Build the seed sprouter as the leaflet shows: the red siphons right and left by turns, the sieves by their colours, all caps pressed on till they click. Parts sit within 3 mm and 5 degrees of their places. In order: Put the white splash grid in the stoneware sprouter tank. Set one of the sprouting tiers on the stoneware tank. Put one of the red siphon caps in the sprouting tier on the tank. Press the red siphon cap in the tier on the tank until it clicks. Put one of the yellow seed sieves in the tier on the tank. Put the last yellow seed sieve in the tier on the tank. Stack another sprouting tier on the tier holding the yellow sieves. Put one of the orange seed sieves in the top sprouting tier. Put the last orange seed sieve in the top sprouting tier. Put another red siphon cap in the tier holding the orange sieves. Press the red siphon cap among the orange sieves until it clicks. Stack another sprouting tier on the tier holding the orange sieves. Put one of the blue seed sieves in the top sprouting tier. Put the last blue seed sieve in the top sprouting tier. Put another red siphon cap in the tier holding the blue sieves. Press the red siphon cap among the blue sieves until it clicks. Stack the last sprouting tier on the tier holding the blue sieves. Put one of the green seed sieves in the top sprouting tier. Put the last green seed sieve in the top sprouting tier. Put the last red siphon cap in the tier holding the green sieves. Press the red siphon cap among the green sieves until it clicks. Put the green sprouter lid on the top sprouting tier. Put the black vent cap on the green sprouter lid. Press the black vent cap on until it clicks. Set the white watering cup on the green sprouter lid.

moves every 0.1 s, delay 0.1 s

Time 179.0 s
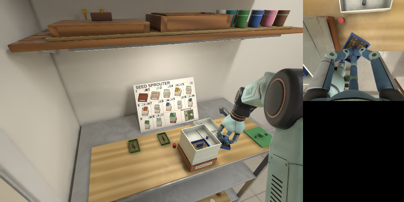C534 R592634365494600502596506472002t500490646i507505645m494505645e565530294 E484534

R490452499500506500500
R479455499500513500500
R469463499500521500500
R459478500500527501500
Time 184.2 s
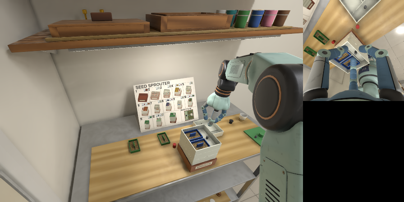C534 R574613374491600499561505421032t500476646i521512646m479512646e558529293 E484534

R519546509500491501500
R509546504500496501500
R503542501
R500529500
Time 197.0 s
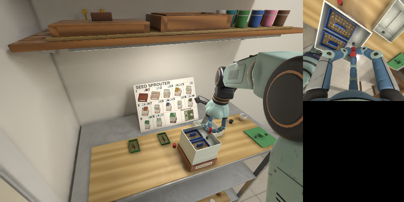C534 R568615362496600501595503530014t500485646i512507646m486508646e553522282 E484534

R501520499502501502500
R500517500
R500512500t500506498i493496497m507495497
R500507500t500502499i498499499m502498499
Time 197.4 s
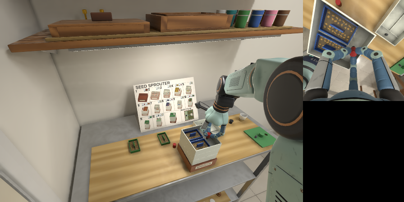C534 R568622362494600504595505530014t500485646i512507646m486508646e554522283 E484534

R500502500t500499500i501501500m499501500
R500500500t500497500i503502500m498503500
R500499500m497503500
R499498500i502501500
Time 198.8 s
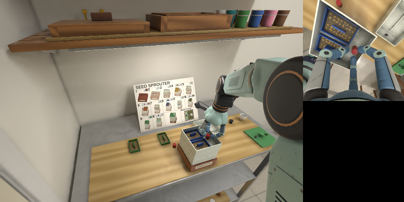C534 R567621362494600504595505530026t500479646i518511647m482510647e554522283 E484534

R501495501497500496500
R500498501498500496500i495497500m505497500
Rt500504501i495497500m505497500
Rt500504501i495497500m505497500
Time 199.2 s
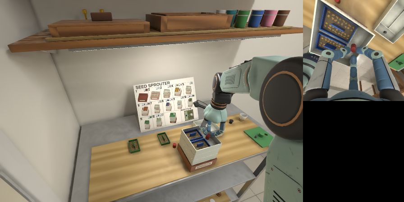C534 R568620362500600500595500530016t500483646i513508647m487508647e553522283 E484534

Rt500505500i495497500m505497500
R500501500t500506499i495497499m505497499
R499505500499500500500t500506499i495497499m505497499
R499510500t500505500i495497500m505497500
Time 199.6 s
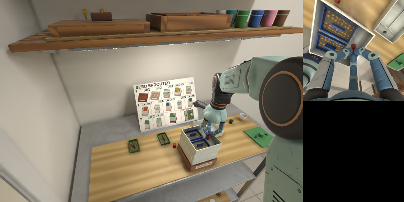C534 R568620362500600500595500530003t500490646i508505647m492505647e553522284 E484534

R500513500t500504500i496498500
R500515500t500502500i497498499m503499499
R500519500t500505498i494497497m507497497
R499523500t500506497
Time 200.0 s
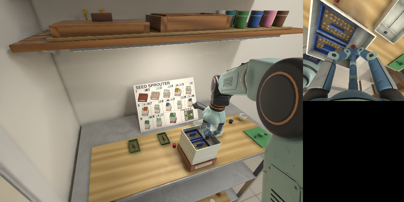C534 R568622363501600501595499530000t500491648i506502647m493502647e553523286 E484534

R499523499t500507496i491497496m509497496
Rt500511494i486494493m514494493
R500501503499500500500t500513493i484492491m516493491
hold
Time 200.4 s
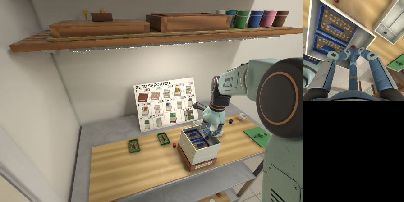C534 R568622363501600501595499530000t500492647i506503646m494502646e553523286 E484534

Rt500510495i487493493m513494493
Rt500510495i486492492m514493492
Rt500511494i485491490m515492491
R500501500
R500500500m514492491
R500498500
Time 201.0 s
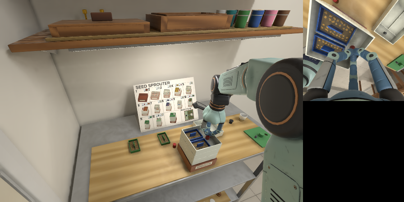C534 R568622363501600501595499530000t500493646i506503647m494503646e553523285 E484534

R500493499m515492491
R501485502501500499500t500511494i485492491m514492491
R502477511501500497500t500505496i492496494m508496494
R502475522502500495500t500494499i505503498m496503498
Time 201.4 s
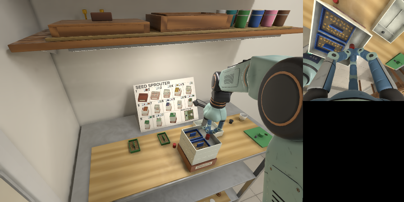C534 R568617364502600501595498530000t500493647i505503647m494503647e553523284 E484534

R504483537503501491500t500487500i512507500m488508500
R506495548503501488500i512508501
R506511552504500487500
R505525548504500488500
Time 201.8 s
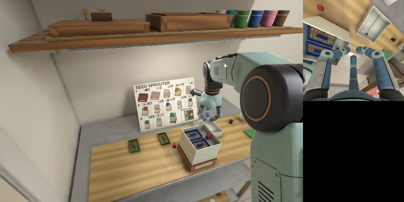C534 R571612381516599505594483529021t500481646i516509646m484509646e552528292 E484534

R504537537503501491500
R503545528503500493500
R502548520503500495500
R501543513502500497500
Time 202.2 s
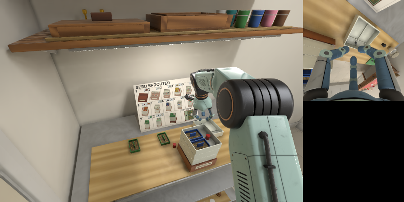C534 R573628396528596508592470527026t500479647i518511647m482510646e551541307 E484534

R501531507501499498500
R501519504
R500509502
hold
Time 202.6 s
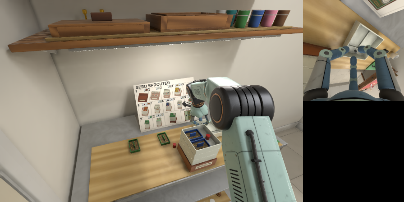C534 R573640400531595509591468527026t500479647i518511647m482510647e551548313 E484534

hold
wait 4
R500505500
R500512501
R500520501
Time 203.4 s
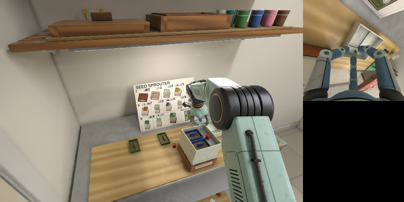C534 R573641400531595509591468527026t500479647i518511647m482510647e551548314 E484534

R500525501500500499500
R500523500
R500517500
R500513500
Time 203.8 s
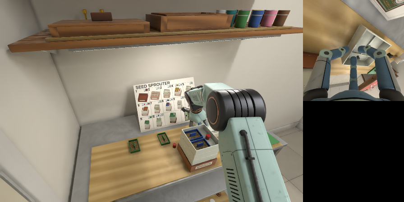C534 R573650400532594509590467527026t500479647i518511647m482510647e550552316 E484534

R500510500
hold
R500502500
hold
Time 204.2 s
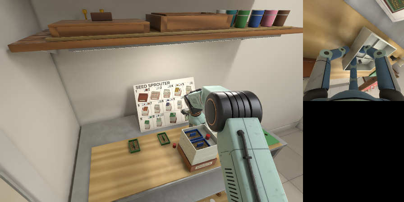C534 R573655400532594509590467527026t500479647i518511647m482510647e550554318 E484534

R500500500t500505500i495497500m504498500
hold
Rt500505500i495497500m504498500
Rt500505500i495497500m504497500
Rt500505500i495497500m504497500
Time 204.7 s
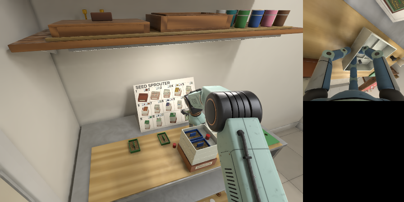C534 R573655400532594509590467527017t500484647i514508647m485509647e550554318 E484534

Rt500505500i495497500m504497500
Rt500505500i494496499m505497500
Rt500500499i494496499m505497500
Rt500499499i494496499m506497499
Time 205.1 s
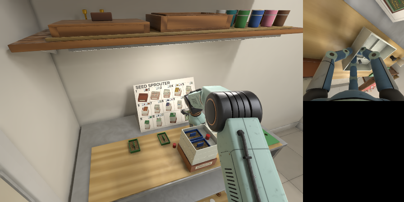C534 R573655400532594509590467527007t500489647i509506648m489506647e550554318 E484534

Rm506496499
Rt500513494i486491490m514491490
Rt500525486i473484476m526484477
Rt500532478i465480463m534480464
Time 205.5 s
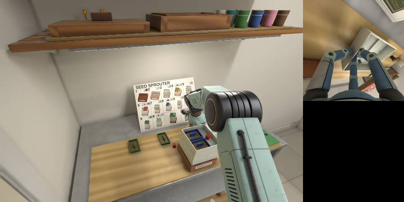C534 R573655400532594509590467527002t500488646i506504648m493504647e550554318 E484534

hold
Rt500529479m533480466
Ri467479465
R500498500
R500494500
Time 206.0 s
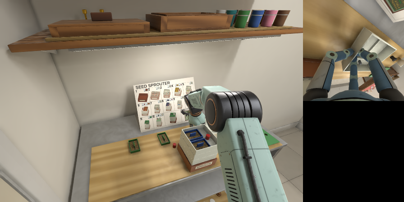C534 R573655400531595509590467527000t500491645i504504646m495504646e550554318 E484534

R500489500
R500484500
R500478500
R500472500
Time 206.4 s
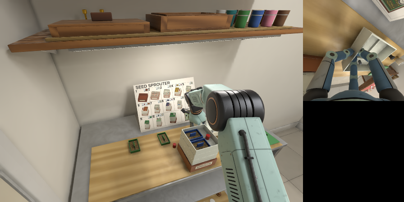C534 R573651400531595509590467528000t500491645i504504646m495504646e550552317 E484534

R500472500
R500480500
R500489499
R500495500t500528480
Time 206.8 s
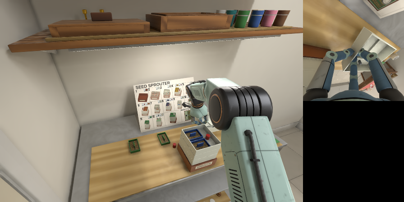C534 R573640400531595509590467528000t500491645i504504646m495504646e550548314 E484534

hold
hold
hold
B500498500
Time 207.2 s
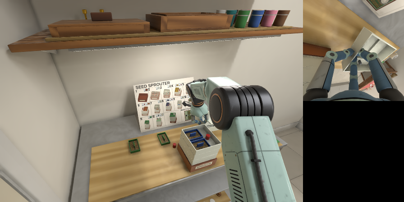C534 R573639400531595509590467528000t500491645i504504646m495504646e550548313 E484534

B500495500
B500490500
B500486500
B500483500
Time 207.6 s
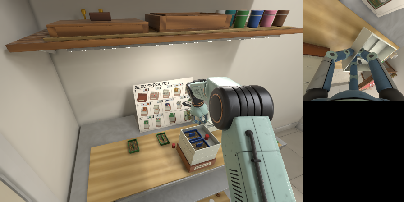C534 R573639400531594509590467528000t500491645i504504646m495504646e551548313 E484534

B501480500
B501476500
B500473500
B500470500
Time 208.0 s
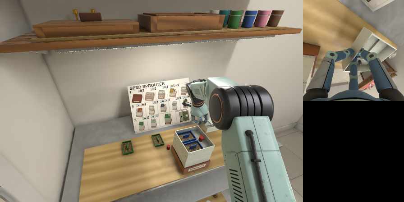C534 R573639400531594509590467528000t500491645i504504646m495504646e551548313 E484534

B500468500
B501466500
B501465500
B501463500
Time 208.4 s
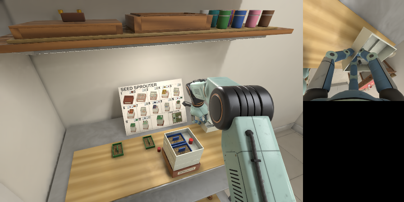C534 R573639400531595509590467528000t500491645i504504646m495504646e550548313 E484534

B500462500
B500462500
B501461500
B501462499
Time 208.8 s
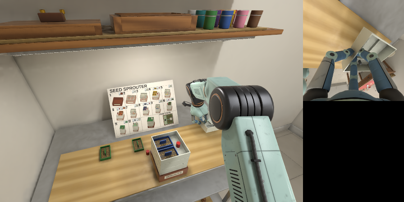C534 R573639400531595509590467528000t500491645i504504646m495504646e551548313 E484534

B501463499
B500464500
B500465500
B500467500
